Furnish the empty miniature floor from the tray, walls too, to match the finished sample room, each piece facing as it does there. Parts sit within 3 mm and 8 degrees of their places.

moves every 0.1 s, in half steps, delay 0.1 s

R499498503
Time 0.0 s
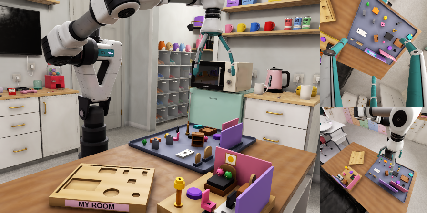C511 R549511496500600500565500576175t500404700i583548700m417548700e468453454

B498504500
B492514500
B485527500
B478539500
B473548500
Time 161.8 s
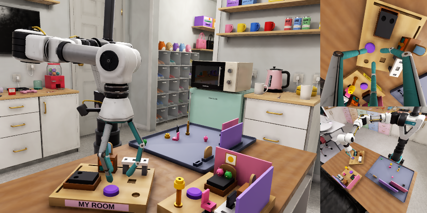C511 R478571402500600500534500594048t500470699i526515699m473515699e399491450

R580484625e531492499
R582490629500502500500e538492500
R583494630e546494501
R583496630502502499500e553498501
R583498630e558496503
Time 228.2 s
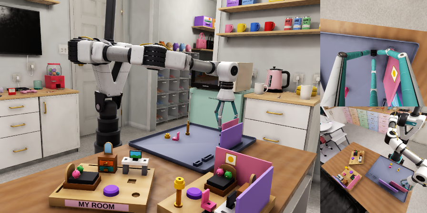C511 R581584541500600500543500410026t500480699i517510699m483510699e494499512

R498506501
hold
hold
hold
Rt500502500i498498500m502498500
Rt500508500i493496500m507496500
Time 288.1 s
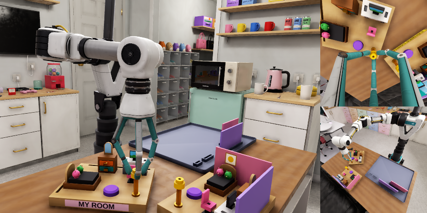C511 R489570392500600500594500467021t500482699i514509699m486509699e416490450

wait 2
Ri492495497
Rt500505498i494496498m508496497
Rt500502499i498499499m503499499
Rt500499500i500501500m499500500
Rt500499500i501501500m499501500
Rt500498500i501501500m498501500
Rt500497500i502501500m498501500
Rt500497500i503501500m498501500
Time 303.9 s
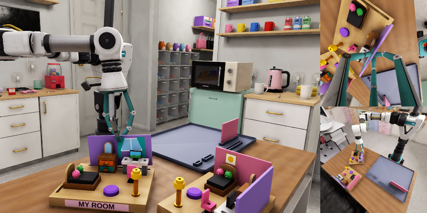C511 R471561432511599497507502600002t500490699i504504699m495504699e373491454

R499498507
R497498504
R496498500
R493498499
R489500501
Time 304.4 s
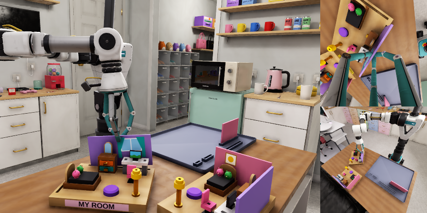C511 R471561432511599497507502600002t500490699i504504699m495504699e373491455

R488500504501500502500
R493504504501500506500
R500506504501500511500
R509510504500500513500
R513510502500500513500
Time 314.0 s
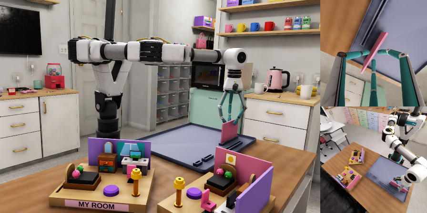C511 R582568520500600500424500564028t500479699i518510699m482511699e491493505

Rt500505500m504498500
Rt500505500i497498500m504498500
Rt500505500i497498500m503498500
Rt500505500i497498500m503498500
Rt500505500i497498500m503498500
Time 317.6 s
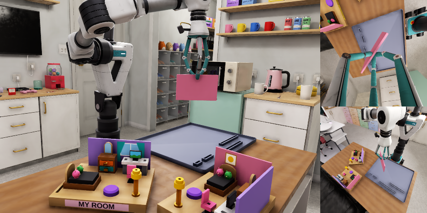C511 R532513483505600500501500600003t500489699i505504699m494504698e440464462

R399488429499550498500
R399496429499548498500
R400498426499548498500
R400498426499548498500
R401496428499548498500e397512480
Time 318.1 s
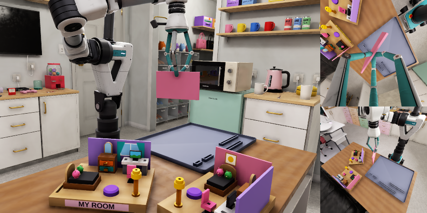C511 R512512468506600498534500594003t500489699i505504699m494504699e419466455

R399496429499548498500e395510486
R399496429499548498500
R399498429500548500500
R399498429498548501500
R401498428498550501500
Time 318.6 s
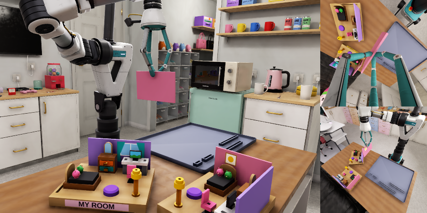C511 R493511453506600496562499578003t500489699i505504699m494504699e399469453

R401502428497550499500
R401506428497548499500e408526506
R401522428497548499500e407532509
R401540428497548499500e411534511
R401558428497548499500
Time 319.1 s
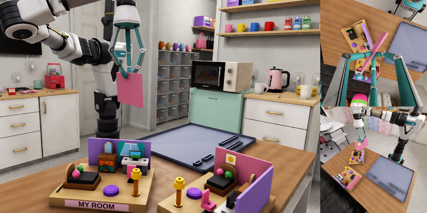C511 R473514438505600493584499554003t500489699i505504699m494504699e382474454

R401570428496548500500
R401576428496548500500m501493498
R399578429496550502500
R402578430498548501500
R405578433497548499500
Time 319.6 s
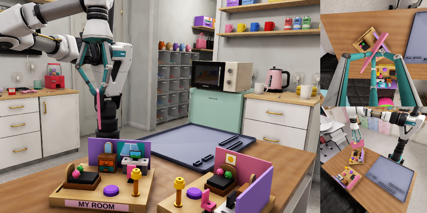C511 R453528423502599490597500523003t500489699i504503699m493503698e366483458

R417578442496546500500
R434578453496540500500
R456578469496530502500
R474578482498518501500
R486574494500510500500
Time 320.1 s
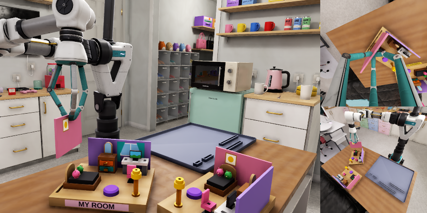C511 R439544413499599488600500496003t500489699i504503699m493503698e358489461

R493568499
R499556503
R500544504
R500530504
R499516503
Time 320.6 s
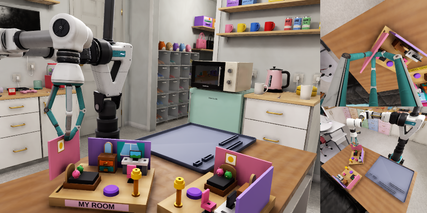C511 R438557412499599488600500493003t500489699i504503699m493503698e356492462

hold
hold
hold
Rt500511496m501495499
hold
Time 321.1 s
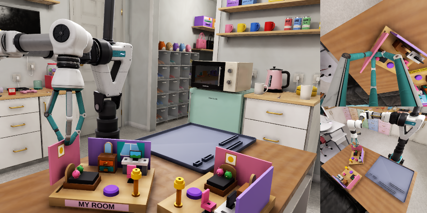C511 R438558412499599488600500493003t500489699i504503699m493503698e356492462

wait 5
R502496504
hold
hold
R509496504497498504500
R514498506496496505500
R522498507495494507500
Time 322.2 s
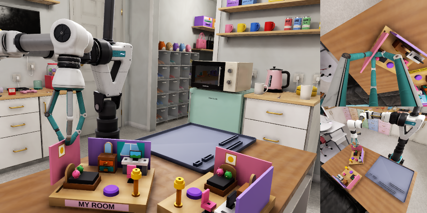C511 R439558412498599487600501494003t500489699i504503699m493503698e357492461

R522498507495494507500e525490487
R516496505497496506500
hold
hold
hold
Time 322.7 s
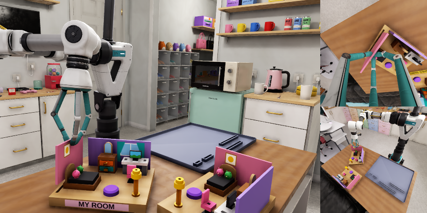C511 R441558412495599485600505496003t500489699i504503699m493503698e361490460

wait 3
R499498503
hold
R499500503498500501500
hold
R500504504
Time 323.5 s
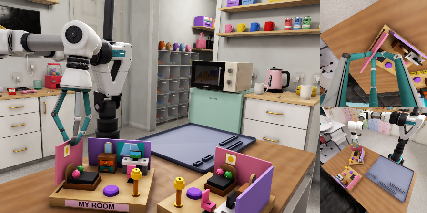C511 R441559412495599485600505496003t500489699i504503699m493503698e361490460

R500506504
R500508504
R499506503
R497504504
R493502504
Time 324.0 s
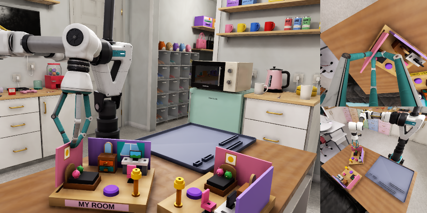C511 R441560412494599485600505496003t500489699i504503699m493503698e361491460

R491500505
hold
hold
R500498504
R504498507
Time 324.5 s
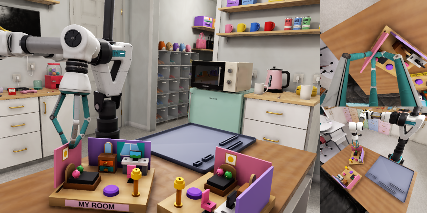C511 R440561413494599485600505496003t500489699i504503699m493503698e359491460

R505500509
R504500512
R502500512502500499500
R499502507506500499500
R498506501512500498500
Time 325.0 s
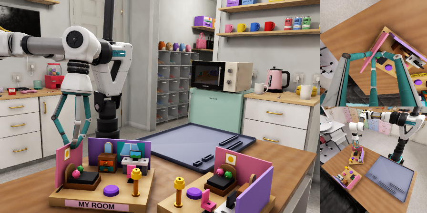C511 R441562414495599486600505496003t500489699i504503699m493503698e360491460

R499508494515500499500
R499508489515500499500
R499508489513500500500
R497506490509500500500
R499504494506500499500
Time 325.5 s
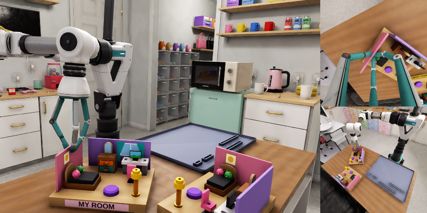C511 R441564413495600495600504497003t500489699i504503699m493503698e362491459

R499500498
hold
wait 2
Rt500498499i502501499m498501499
hold
Rt500498499
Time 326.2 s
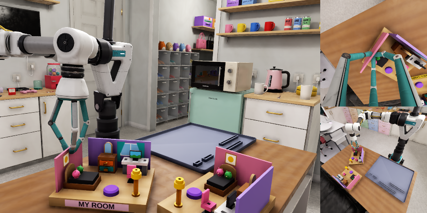C511 R441564412496600497600504497005t500488699i505504698m492504698e362491459

Rt500497500i503501500m497501500
Rt500496500m496502500
Rt500496501i504502500m496503501
Ri505502501m496503502
Ri505503502
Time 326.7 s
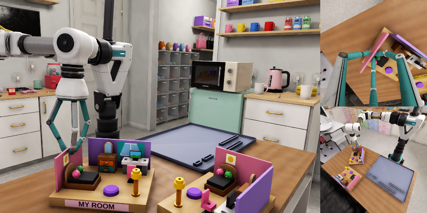C511 R440564412496600497600504497017t500482699i510506698m487507698e362491459

Ri505502502m498502501
hold
Ri502501500
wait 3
R499494503
R499490503
R499486503
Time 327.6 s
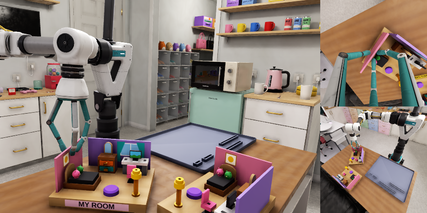C511 R440564412496600497600504497022t500482699i515509699m485509699e362491459

R500482504
R502480504
R502478504
R501476502
R499468503
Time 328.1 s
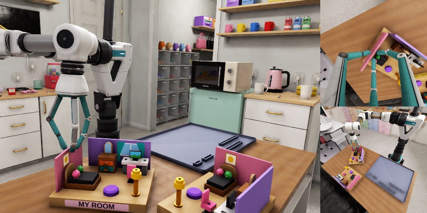C511 R441561412496600497600504497022t500482699i515509699m485509699e362490459

R499458503
R499460503
R499466503
hold
hold
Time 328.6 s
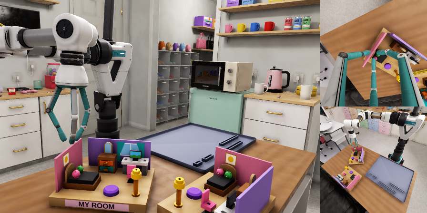C511 R440555412496600497600504497022t500482699i515509699m485509699e363489459

hold
hold
hold
R501490502500494500500t500495500i505503500m494503500
R503480501500488500500t500489500i510506500m490506500
R505462497500474500500t500484500i514508500m486508500
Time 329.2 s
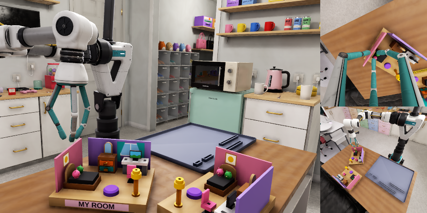C511 R440554412496600497600504498028t500479699i517510699m482510699e363489459

R508450494500464500500t500483500i515509500m485509500
R510452490500454500500t500483500i516509500m485509500
R510464490500450500500t500483500i516509500m484509500
R512478489502448499500t500483500i516509500m484509500
R513488486502446499500t500483500i515509500m484509500e512490493
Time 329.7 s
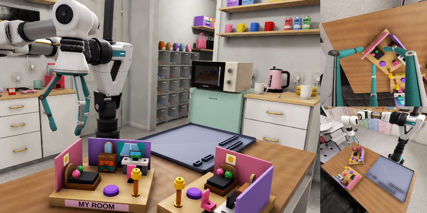C511 R442547410497600496597504524084t500451700i542524700m459524700e365488458

R515494485502446499500t500483500i515509500m485509500
R515496485500446500500t500483500i515509500m485508500
R515496485500446500500t500486500i513507500m488507500
R513496486500446500500t500492500
R513496486500446500500
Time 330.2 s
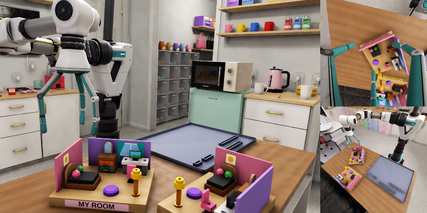C511 R445546406499600496582503558136t500425700i565537700m436537700e368486457

R515498485500448500500
R513498486502448499500
R515498485502448499500
R515498485502446499500
R515496485500446500500
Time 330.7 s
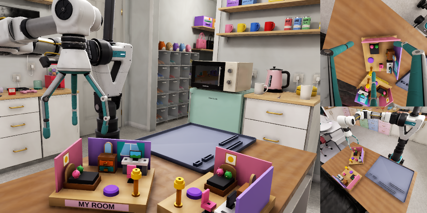C511 R448546403500600498556502583140t500424700i566538700m434538700e372486455

R515496485500446500500
R513496486500446500500
R513498486500446500500e523492492
R515498485501446502500
R515496485501448502500
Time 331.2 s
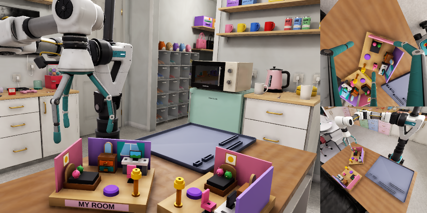C511 R451546400501600499522501597140t500424700i566538700m434538700e376485454

R515494485500448500500
R513496486500448500500
R513496486500446500500
R513498486501446502500
R516498487501448502500
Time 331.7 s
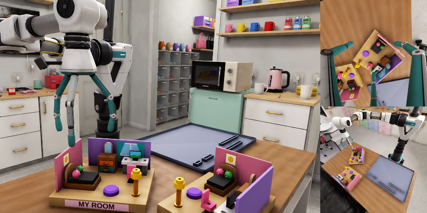C511 R454546396501600500486500599140t500424700i566538700m434538700e381485453

R512500489500452500500
R510500493498458501500
R505504497498470501500
R502508499498482501500
hold
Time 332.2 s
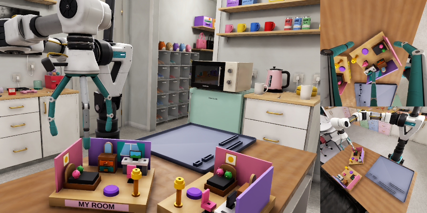C511 R456547394500600500459500591140t500424700i566538700m434538700e384485452

R499504503500496500500
hold
hold
hold
R499498503
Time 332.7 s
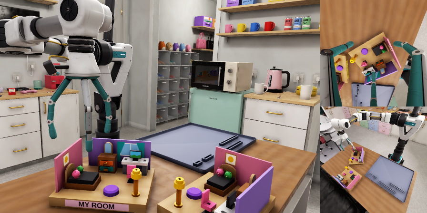C511 R456548394500600500456500590140t500424700i566538700m434538700e384485452

hold
hold
hold
hold
hold
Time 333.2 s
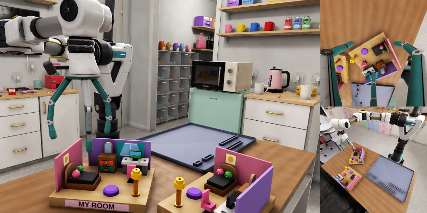C511 R456548394500600500456500590140t500424700i566538700m434538700e384485452

done
